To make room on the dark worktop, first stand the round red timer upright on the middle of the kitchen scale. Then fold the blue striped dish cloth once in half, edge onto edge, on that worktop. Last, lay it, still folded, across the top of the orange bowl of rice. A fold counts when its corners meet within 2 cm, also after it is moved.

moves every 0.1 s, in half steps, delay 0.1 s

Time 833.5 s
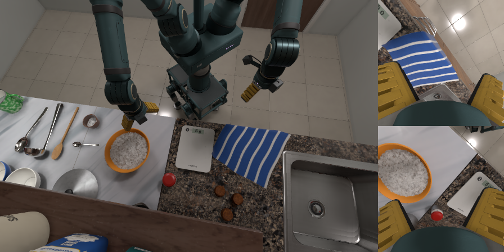C571 R450650312500600500582500558087e452555383 L561643336500600500582500558087e569565415

hold
R500504500 L500504500
R500516500e500518500 L500518500e500518500
R500534500e500536500 L500534500e500536500
R500548500e500546498 L500548500e500546500
R500554498e500546494 L500554498e500546496
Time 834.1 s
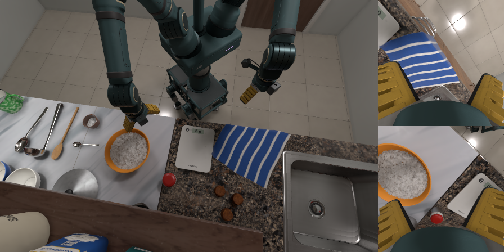C571 R449655312500600500582500558087e452559383 L561648336500600500582500558087e569569415

R500548500e500544496 L500550500e500544498
R500544500e500544500 L500544500e500544500
R500542500e500542502 L500540500e500542502
R500542500e500542500 L500542502e500542500
R500540500e500542502 L500540500e500542502
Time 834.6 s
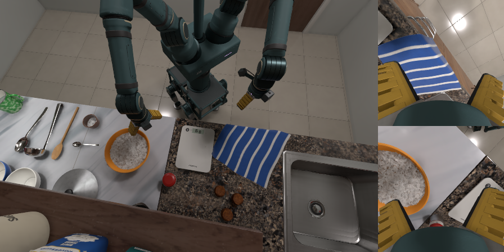C571 R449668312500600500582500558087e452571382 L561661336500600500582500558087e569580414

R500528500e501538508 L500528500e500538504
hold
hold
hold
hold
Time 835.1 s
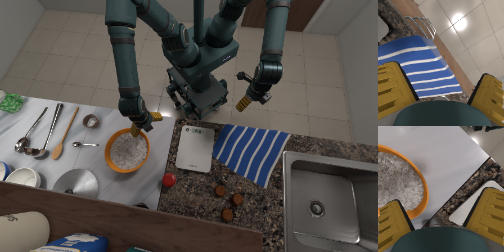C571 R449672312500600500582500558087e452578384 L561665336500600500582500558087e569587415

hold
R516502465498512500500
R529500428494524500500
R537502407494530500500
R537504407494530498500
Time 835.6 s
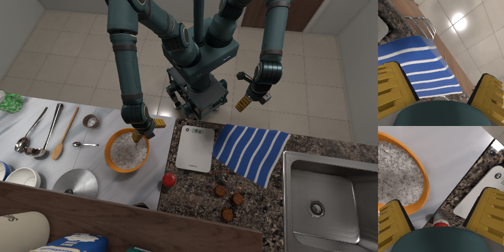C571 R453672303500600498588501548087e453580378 L561665336500600500582500558087e569587415

R536504411492530499500
R536506411492530499497
R536510409494530498500
R536514411494530498500
R536520411492530499500
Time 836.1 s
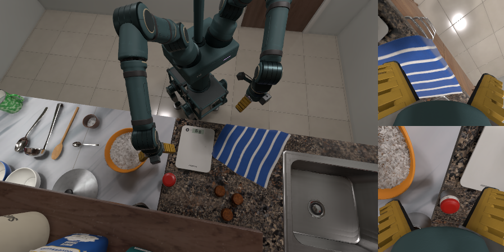C571 R464675277500600492598502520084e460593358 L561665336500600500582500558087e569587415

R532526415492530499500
R532536417492530497500
R529542426492528497500
R519530455494518498500
hold
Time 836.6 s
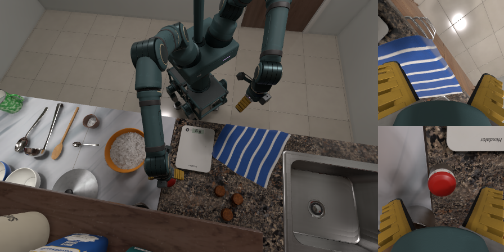C571 R471682258499599487600500496084e466605346 L561666336500600500582500558087e569587415

R498498500
hold
R498508498
R498534496
R496560496
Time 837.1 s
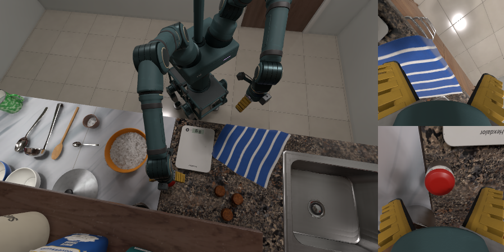C571 R472684258499599486600500495084e467607344 L561665336500600500582500558087e569587415

R496572496500500498500
R498566496
R500554496
R500542498
R500526498
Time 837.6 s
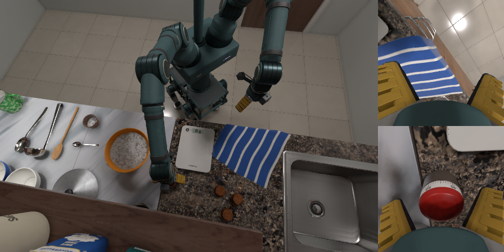C571 R471701257500599486600499495084e467616339 L561665336500600500582500558087e569587415

hold
hold
R500498500500500500462
hold
hold
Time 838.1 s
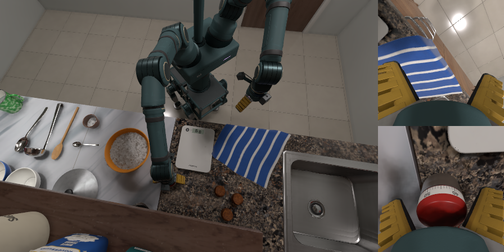C571 R471702256500599486600499495084e467617339 L561665336500600500582500558087e569587415

hold
hold
hold
R500496500
R502478504
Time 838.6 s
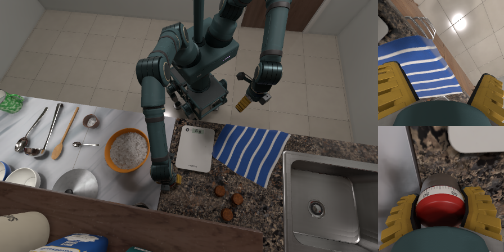C571 R471702256500599486600499495058e467617339 L561665336500600500582500558087e569587415

R504456506
R505444508
R504448506
R502468504
hold
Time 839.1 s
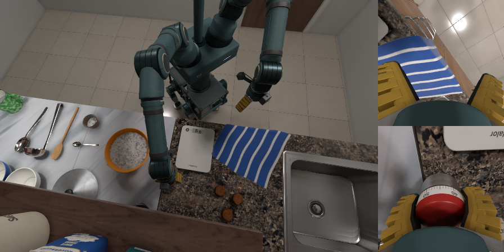C571 R472691258500599486600499495058e467611342 L561665336500600500582500558087e569587415

R500498500
hold
R504498504500502500500
R518498523500514500500
R535496542500528500500
R544496553500534500500
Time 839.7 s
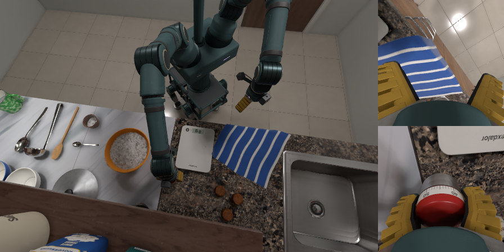C571 R474691261499599486599499488058e468608344 L561666336500600500582500558087e569587415

R546494553500536500500
R544496551500536500500
R546496551502534500500
R546496555502536500500
R546496553500536500500
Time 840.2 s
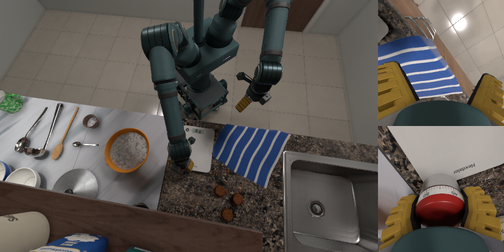C571 R486690275495599487591499458058e476598351 L561665336500600500582500558087e569587415

R546498555500536500500e524474526
R546502553500532500500e524478522
R542512551502526500500e525484516
R537524543502518500500e527492508
R526534530e520504499
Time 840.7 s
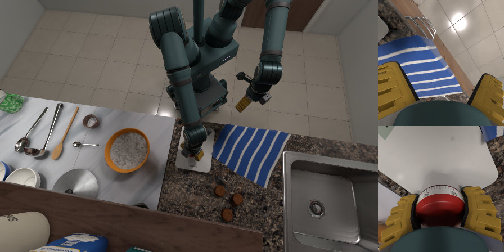C571 R498691288491599489575499434058e483591357 L561665336500600500582500558087e569587415

R515536519500502500524e516508493
R507524510e508506493
hold
R500500500
hold
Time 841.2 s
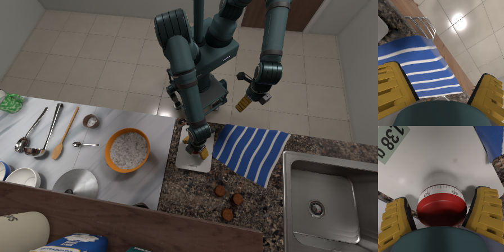C571 R501697292491599489574499433086e486592356 L561665336500600500582500558087e569587415

hold
hold
hold
R502456502
R502414504500504500500
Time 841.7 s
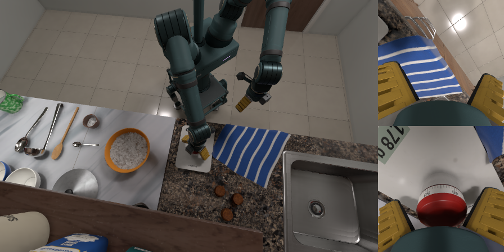C571 R501697292491599490574500433087e486592356 L561666336500600500582500558087e569587415

R504406504498514496500
R504434506499526492500
R508450503499534488500
R512454505499536488494
R525464514499534488500
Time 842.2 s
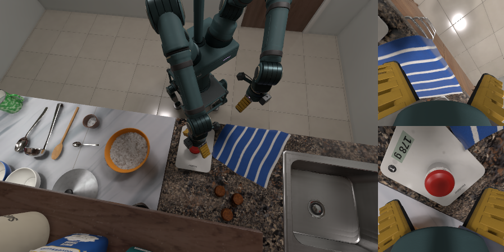C571 R502678293496599490559494419087e482584365 L561666336500600500582500558087e569587415

R535478520499534488489
R544490521501534488500
R544494523501534488484
R546500525501536488500
R548506527501536488495 L504502494498498498493
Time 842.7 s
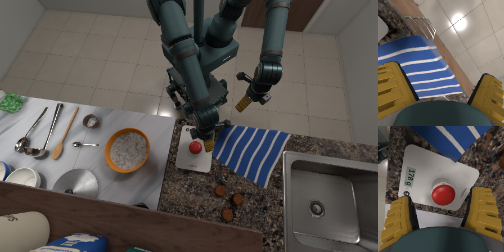C571 R512673298503599490530489405072e482581370 L561665336500600500582500558087e569587415

R548512527503534490500 L523512462493492492500
R548514525503534490494 L547522430487486485486
R548516525503534488500 L560530413483484481500
R548518525503536488496 L562530409478484479492
R546520525503534488500 L560528411478482479500
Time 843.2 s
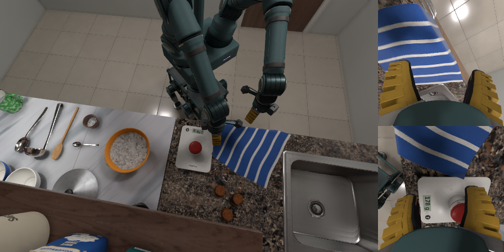C571 R526677306511599490494491401060e488580372 L572671319513599489575497567067e566596405

R544524523505534488496 L558530412479482481493
R542528523505534488500 L560536409477482482500
R540532521505534490500 L558540412477484482496
R537534519507534489500 L556544416475484482500
R535538518507534487500 L556550420475484484500
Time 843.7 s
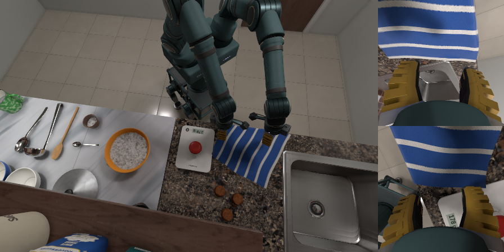C571 R537684312518598490463498407058e495581371 L587680297531591474563500578059e564616391

R533540518507534487500 L554558420475484484500
R529538518507530489500 L549560428475486484500
R519524511504518494500 L529540456483492489500
R506508504502508498500 L511514483492498497497
hold
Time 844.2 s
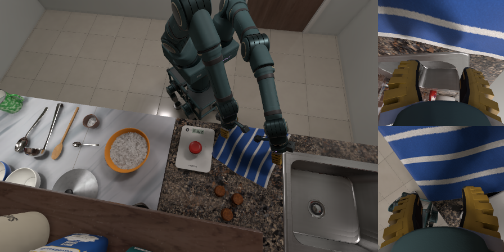C571 R543692315523597490444505417058e499584369 L597691283543583464556507583059e564638383

hold
hold
hold
hold
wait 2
R502512500496500498500 L498514500502500496500
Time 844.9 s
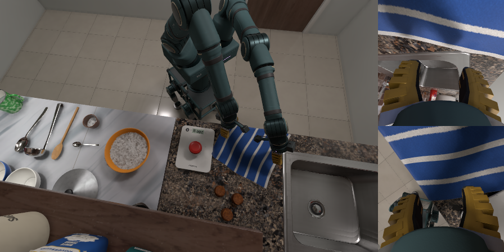C571 R543692315523597491444505417058e500584369 L597691283543583464556507583057e564638383

R504534500490500495500 L496536502503500490500
R504552498487498493500 L494554502503500488500
R504556496490500495500 L494558502501498488500
R506546498492500497500 L496548500501498490500
R506528500 L502530498
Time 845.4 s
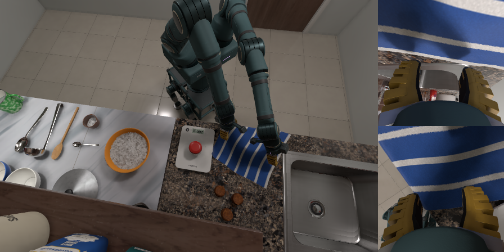C571 R543701315527595484444501417058e501587365 L596701283549580465556502583057e561643382

R504516500 L508516495
R504512498 L508510495
R504512498 L508512495
R504510498 L506510496
R504510498 L506512498
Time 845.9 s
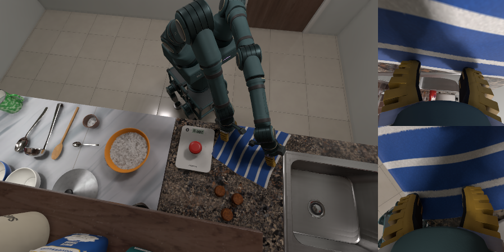C571 R545706314527594482445500417058e502591362 L597705282551579466556500583057e561651381

R502512498
hold
R500510498
hold
R500508498
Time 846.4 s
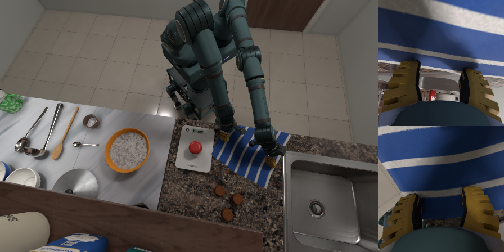C571 R545706314528594482445500417058e502591361 L597705282551579465556500583057e562653381

R500508498500500500490 L502512500500500500490
R502508498500500500490 L502512500500500500490
R502508498500500500490 L502512500500500502490
R500508500500500500490 L502510500
R500508500500500500490
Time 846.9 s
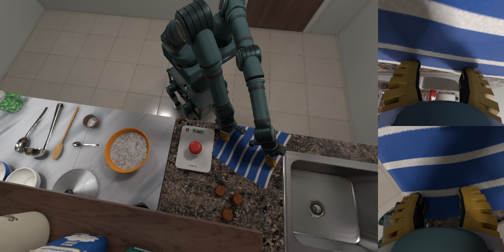C571 R545706314528594481445500417051e502591361 L597705282551578465556500583057e561652381

R500508498502500502490 L500514498500500500490
R500508498502500502490 L500514498500500500490
R500510500500500500490 L502512498500500502490
R500508502500500500490 L502512498500500502490
R500508500502500500490 L500514500500500500490
